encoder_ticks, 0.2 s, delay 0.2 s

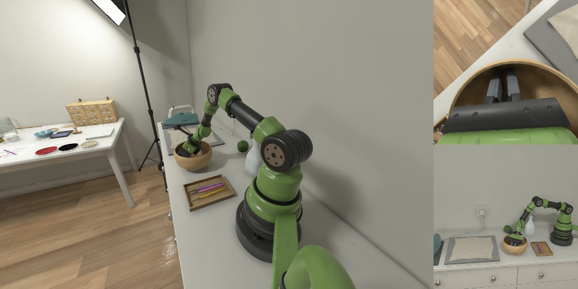R joints 35 68 83 82 33 42, 415 -186 53, 63 14 -76, 22 -98 0, 11. Camera 35 296 433, 33 -81 -48, -92 -38 0
2445,2818,2988,2977,2421,2523,11

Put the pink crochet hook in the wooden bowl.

2452,2781,3019,2957,2427,2536,10
